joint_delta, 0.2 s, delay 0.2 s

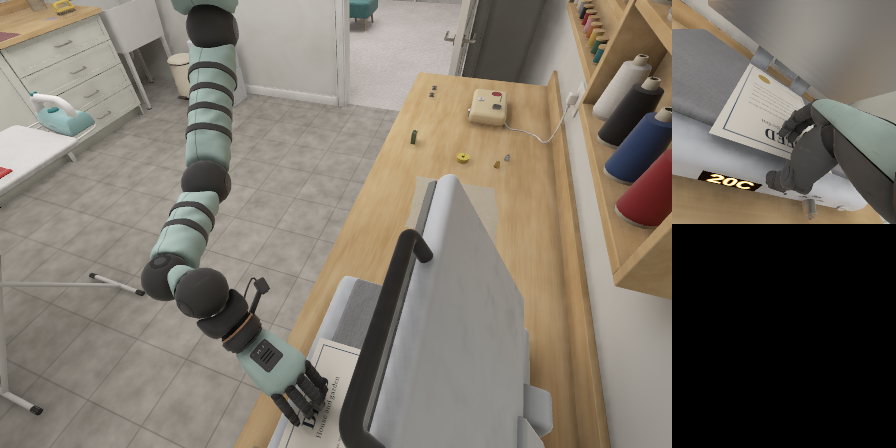R joints -70 52 49 -62 -45 12, 44 714 976, -13 20 -97, -54 81 24, 54, tips 15 13 124, 24 81 126, 5 83 125, -14 81 122, -35 81 109. Torso joints 372. Base. Camera 44 938 1592, -23 -66 -72, -93 36 -4

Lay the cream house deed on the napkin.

R513491513478494512497t500499500i500499499m500495501r500500500l500500500 B500500500
